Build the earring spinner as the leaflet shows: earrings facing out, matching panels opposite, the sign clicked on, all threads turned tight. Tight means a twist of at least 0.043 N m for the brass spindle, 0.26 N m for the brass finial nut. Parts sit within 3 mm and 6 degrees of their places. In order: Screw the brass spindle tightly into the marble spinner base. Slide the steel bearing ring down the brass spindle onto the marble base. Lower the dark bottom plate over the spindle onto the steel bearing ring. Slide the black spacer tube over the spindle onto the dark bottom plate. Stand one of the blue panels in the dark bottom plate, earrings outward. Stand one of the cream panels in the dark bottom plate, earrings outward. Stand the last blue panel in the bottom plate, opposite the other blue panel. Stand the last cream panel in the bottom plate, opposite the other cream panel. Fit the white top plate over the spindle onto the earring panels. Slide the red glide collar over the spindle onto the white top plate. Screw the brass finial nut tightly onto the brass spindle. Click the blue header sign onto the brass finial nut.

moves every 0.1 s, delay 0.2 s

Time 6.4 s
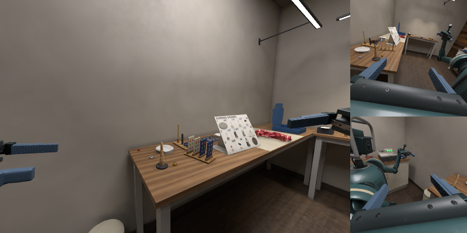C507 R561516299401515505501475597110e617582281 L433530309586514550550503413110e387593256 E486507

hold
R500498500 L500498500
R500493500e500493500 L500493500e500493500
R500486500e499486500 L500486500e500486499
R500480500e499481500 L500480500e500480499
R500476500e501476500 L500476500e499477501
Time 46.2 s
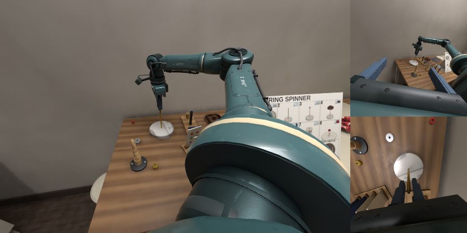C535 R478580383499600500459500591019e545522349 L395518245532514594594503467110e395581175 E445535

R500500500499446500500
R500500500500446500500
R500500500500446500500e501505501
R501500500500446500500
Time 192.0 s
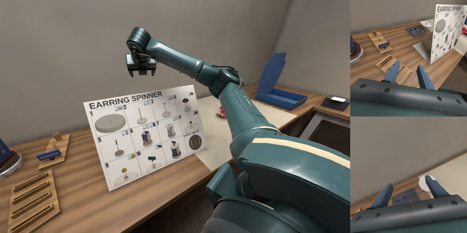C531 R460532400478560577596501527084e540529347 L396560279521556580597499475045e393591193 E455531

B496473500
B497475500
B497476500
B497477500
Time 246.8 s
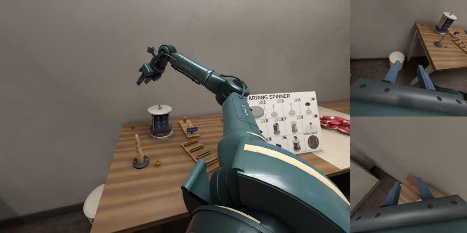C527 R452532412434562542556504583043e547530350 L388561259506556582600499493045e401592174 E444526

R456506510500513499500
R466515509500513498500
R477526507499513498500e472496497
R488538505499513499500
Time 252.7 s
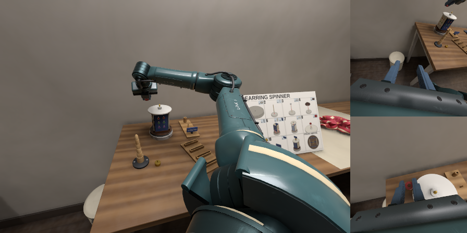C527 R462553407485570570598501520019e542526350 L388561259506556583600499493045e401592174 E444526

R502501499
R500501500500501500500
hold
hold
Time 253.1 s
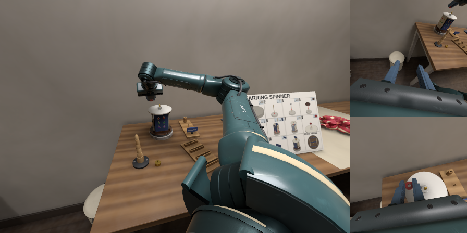C527 R467553405485569571598500521019e546528350 L388561259506556583600499493045e401592175 E444526

R504500500
R508501500
R515501500
R520502500499499501500
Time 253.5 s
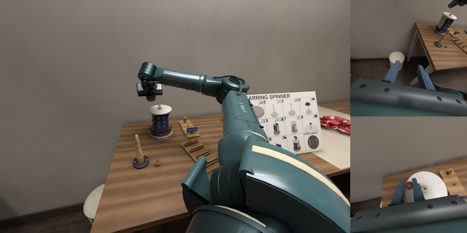C527 R468553405486569571598500520019e548529349 L388561259506556583600499493045e401592174 E444526

R520502501
R516503500
R509504500
R504506500
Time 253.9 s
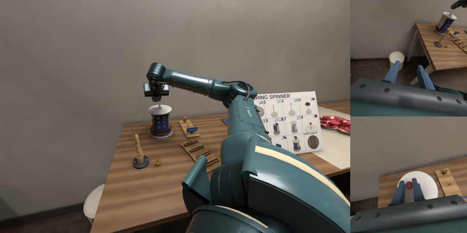C527 R475554405484570570598501521019e553533348 L388561259506556583600499493045e401592174 E444526

R501508500
R500509500
R500509500
R500509500
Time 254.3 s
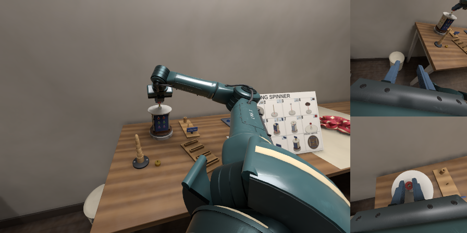C527 R477556405484570570598501521019e556535348 L388561259506556583600499493045e401592174 E444526

R500507500
R500504500
hold
hold
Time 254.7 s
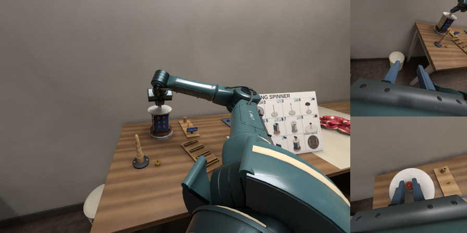C527 R477560405485570570598501521019e557537348 L388561259506556583600499493045e401592174 E444526

hold
R500502500
R500503500
R500503500
R500503500
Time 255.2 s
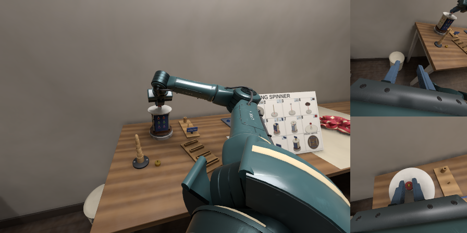C527 R477561405485570570598501521019e557537348 L388561259506556583600499493045e401592174 E444526

hold
hold
R500503501499500500515
hold
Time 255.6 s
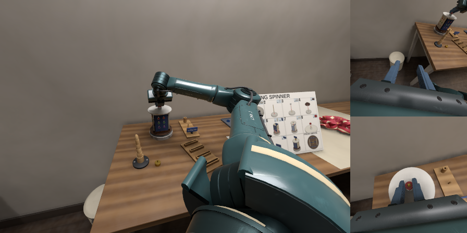C527 R477561405484570570598501521019e557537348 L388561259506556583600499493045e401592175 E444526

hold
hold
hold
hold
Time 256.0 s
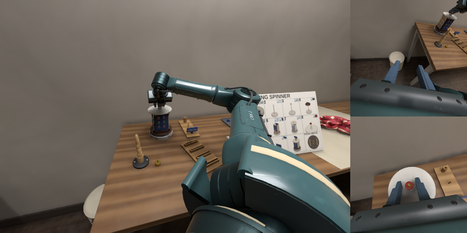C527 R477562405484570570598501521034e557537348 L388561259506556583600499493045e401592174 E444526

hold
R501497498
R501495495
R502492492
R503488489
R503487487
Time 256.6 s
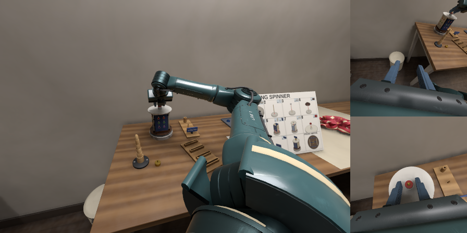C527 R478560404484570570598501521034e557537348 L388561259506556583600499493045e401592174 E444526

R502487487
R501490490
R501494494
hold
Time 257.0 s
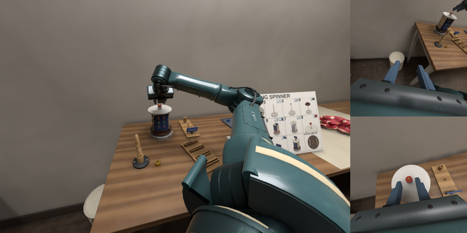C527 R479555399484570570598501521034e558537347 L388561259506556583600499493045e401592174 E444526

hold
R500500500
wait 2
R500497500e501494499 L500497500e500496499
R500491500e501488499 L500491500e500490499
R500484500e500483500 L500484500e500484500
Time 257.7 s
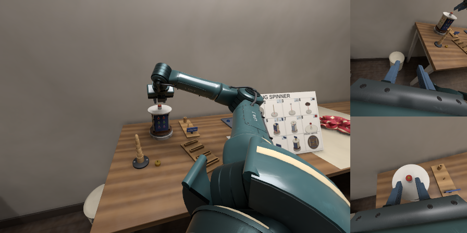C527 R479554397484570569598501521034e558537347 L388561259506556583600499493045e401592174 E444526

R500479500e499480500 L500479500e499480501
R500475500e499479500 L500475500e498477502
R500476500e499479500 L500476500e498477501
R500479500e500480500 L500479500e500479500
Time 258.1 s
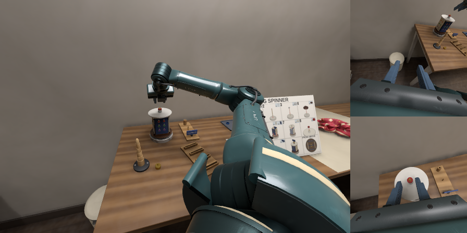C527 R479553397484570569598501521034e558536347 L388561259506556583600499493045e400592175 E444526

R500481500e500480500 L500481500e501480500
R500481500e500479500 L500480500e501480500
R500478500e500479500 L500478500e500479500
R500478500e500479500 L500479500e500479500
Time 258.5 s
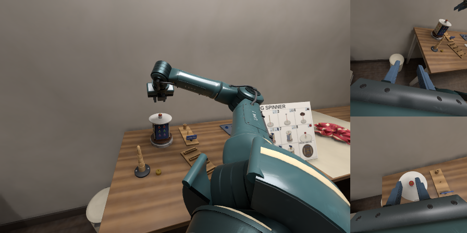C527 R479552397484570569598501521034e558536347 L388560259506556583600499493045e400591175 E444526

R500480500e500479500 L500480500e500480499
R500480500e500480500 L500480500e500480499
R500481500e500480500 L500480500e500480500
R500481500e500480500 L500481500e501481500
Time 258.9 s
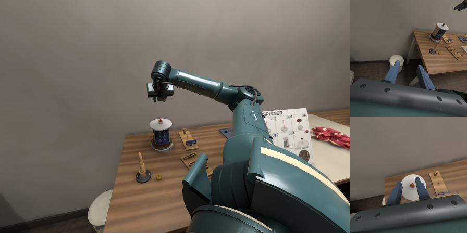C527 R479552397484570569598501521034e558536347 L388560259506556583600499493045e400591175 E444526

R500481500e500480500 L500481500e501481500
R500484500e501481500 L500483500e502482498
R500489500e501485500 L500489500e503487498
R500495500
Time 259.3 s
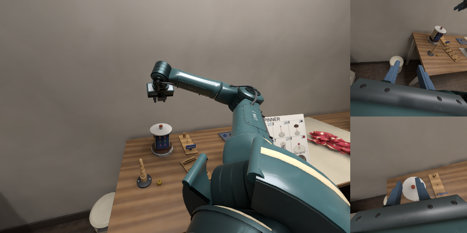C527 R479553397484570569598501521034e558536347 L388560259506556583600499493045e400591175 E444526

L500499500
hold
hold
hold
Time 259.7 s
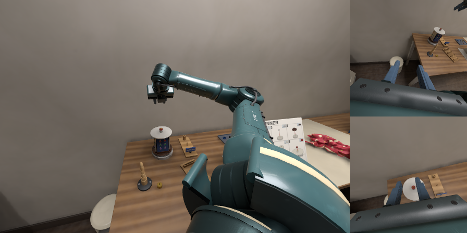C527 R479554397484570569598501521034e558536347 L388562259506556583600499493045e401593174 E444526

R500500495499499499515
R500500487498498498500
R499500475496497498500
R498501465494496497500
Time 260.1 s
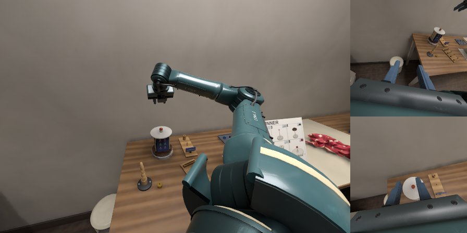C527 R479554396484571569598501522041e558536347 L388562259506556583600499493045e401592174 E444526

R498502456493495496500
R498502450491495495500
R498504449490494495500
R498507451490494495500e495489500
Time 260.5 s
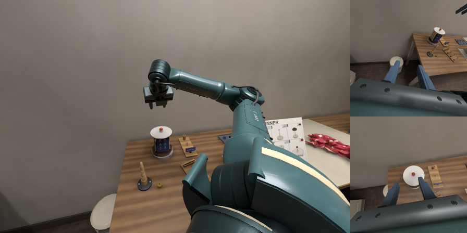C527 R478555379484578561596498528049e558536347 L388562259506556583600499493045e401592174 E444526

R498517458490494495500
R499527467490494495500
R500540478490493495500
R500548486490493495500
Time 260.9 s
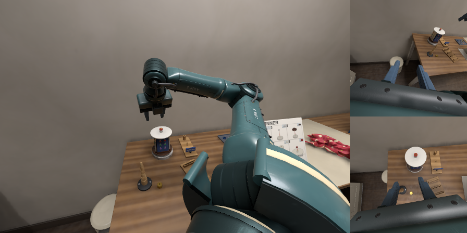C527 R478560360485586548593495538049e557532347 L388562259506556583600499493045e401592175 E444526

R500552490490494496500
R501553491490494496500
R501553491490493495500
R501553490490493495500
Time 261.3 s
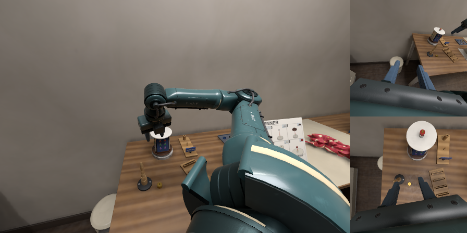C527 R478581353488593533588495547049e557537348 L388562259506556583600499493045e401592174 E444526

R501552491491493495500
R501552491491493495500
R501552491490494496500
R501551491491494496500
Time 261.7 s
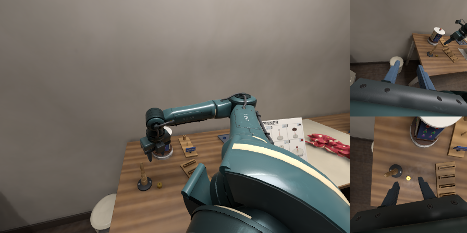C527 R478604349493598518582496557049e556541348 L388562259506556583600499493045e401592174 E444526

R501547491492494496500e483509506
R501540493493495496500e484511506
R500528495494496498500
R500517497496498499500
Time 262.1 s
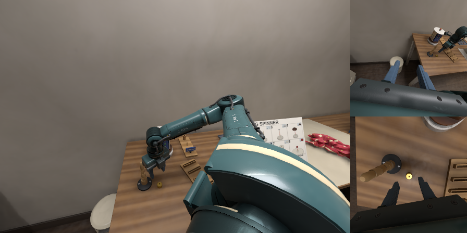C527 R479626346498600505577498564049e550543351 L388561259506556582600499493045e401592174 E444526

R501508498
R500502499
R500500500
hold
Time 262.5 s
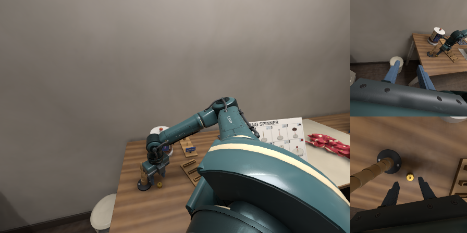C527 R479633344500600500575500566049e546546352 L388561259506556583600499493045e401592174 E444526

hold
R501503500
R502507500
R503513500
R503517501500499500500
R502518500
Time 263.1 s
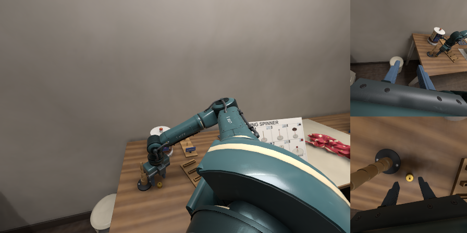C527 R479635344500600500575500566049e546547352 L388561259506556583600499493045e401592174 E444526

R501516500e497508500
R501514500
R501511500
R500508500
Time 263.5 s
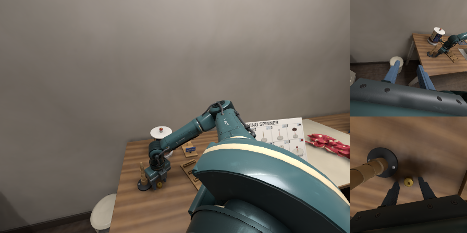C527 R480643345500600500575500567049e544550352 L388562259506556583600499493045e401593174 E444526

R500505500
R500503500
hold
hold
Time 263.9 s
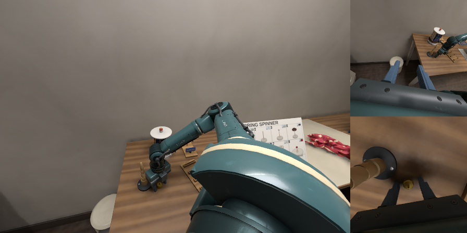C527 R480645345500600500575500567049e543551353 L388562259506556583600499493045e401593174 E444526

R500502500
R500502500501500500460
R500502500501500500460
R501502501500500499460
R502502502500501499462
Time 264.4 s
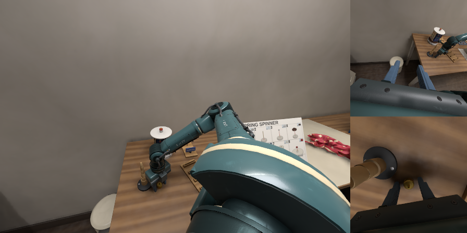C527 R480645344499600500574500567042e543551353 L388562259506556583600499493045e401593174 E444526

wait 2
R501501501
R501499501
R501495501
R500487501
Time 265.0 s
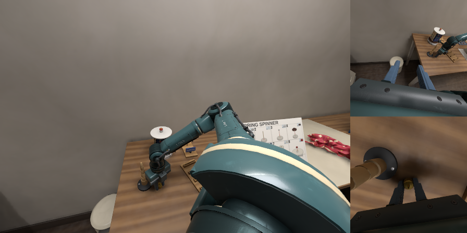C527 R480645345500600500575500566025e543551353 L388562259506556583600499493045e401593174 E444526

R500479501
R500470503
R501463505
R501458507
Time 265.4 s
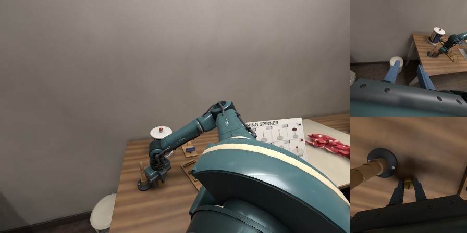C527 R480640345500600500575500566025e546550352 L388562259506556583600499493045e401593174 E444526

R501455509
R501453509
R501452510
R501453511500500499500
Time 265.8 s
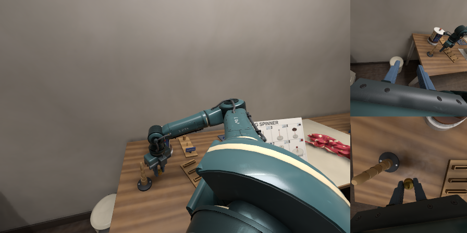C527 R480622348500600500575500566025e552547350 L388562259506556583600499493045e401593174 E444526

R501456513
R502463519
R503472526
R505483535
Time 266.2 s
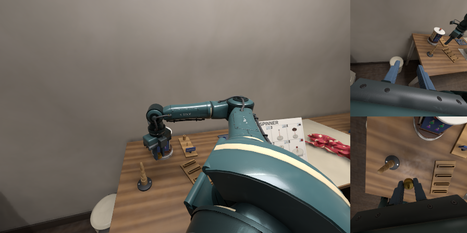C527 R481601353500600500575500567025e556544349 L388562259506556583600499493045e401593174 E444526

R506491542e497495500
R506497546
R506499547
R507501543
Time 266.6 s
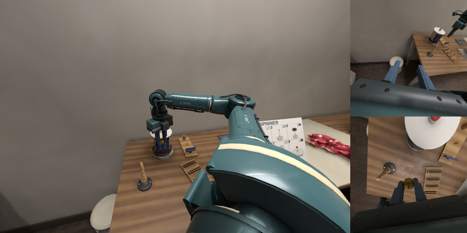C527 R483593367500600499575500567025e555542349 L388562259506556583600499493045e401592174 E444526

R505501536
R503500525
R502500515501496500500
R501500507501477499500
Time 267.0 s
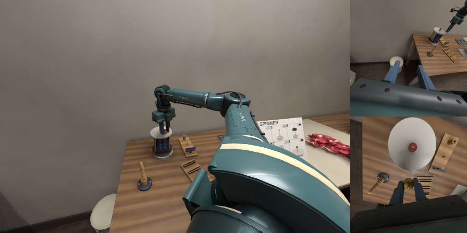C527 R486592386500600499575501567025e551541350 L388562259506556583600499493045e401592174 E444526

R500500502500460499500
R500500500500470500500
hold
hold
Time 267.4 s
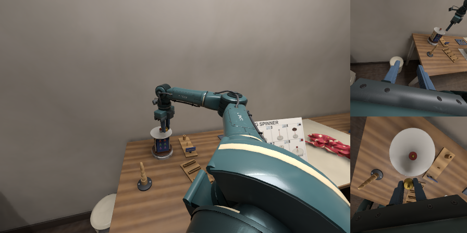C527 R486592390501600500550500587025e549541351 L388562259506556583600499493045e401592174 E444526

hold
R498500503
R496500506
R493501511
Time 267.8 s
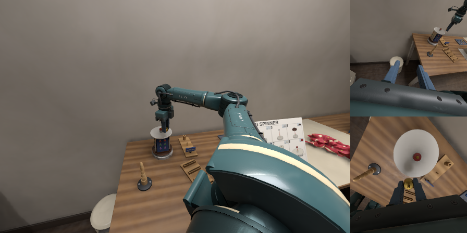C527 R486592390500600500542500591025e550541351 L388562259506556583600499493045e401592174 E444526

R490502515e483494504
R489502517
R489501518
R490502517
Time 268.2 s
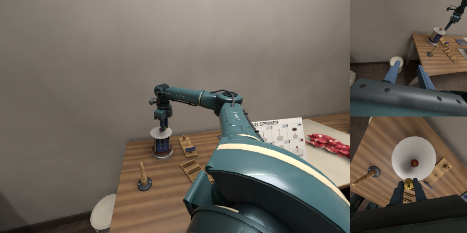C527 R483593394500600500542500591025e545540352 L388562259506556583600499493045e401592174 E444526

R491503515
R493504511
R496504506
R498505503
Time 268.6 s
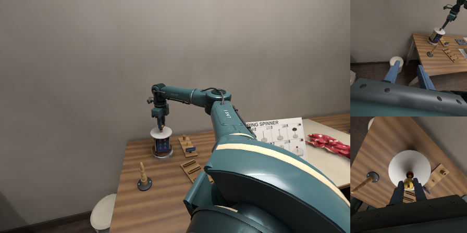C527 R479594402500600500542500591025e536539353 L388562259506556583600499493045e401592174 E444526

R500506501
R500505500
R500504500
R500502500
